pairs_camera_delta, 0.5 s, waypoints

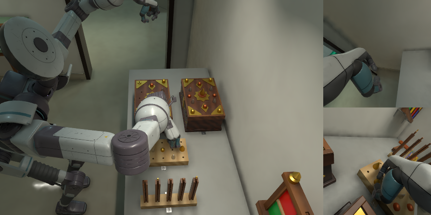R 49 184 1296, -2 67 74, 48 66 -58, 6, tips 24 38 134, 27 76 136, 8 54 93. L -69 -513 1471, -3 67 74, -72 50 -48, 10, tips 24 -37 133, 26 -79 135, 9 -54 93. Base. Camera 1130, 2 -67 -74

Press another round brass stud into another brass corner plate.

R: position x=+0 y=+0 z=+0 grip=-6 thumb thumb_x=+1 thumb_y=+14 thumb_z=-7 index index_x=+3 index_y=-14 index_z=-7 middle middle_x=+0 middle_y=-1 middle_z=-7 | L: position x=+0 y=+0 z=+0 rotation rx=-0.1 ry=-0.1 rz=+0.1 grip=+1 thumb thumb_x=+0 thumb_y=+1 thumb_z=+0 index index_x=+0 index_y=+0 index_z=+0 middle middle_x=+0 middle_y=+0 middle_z=+0 | base forward=+0 left=+0 turn_left=+0.0
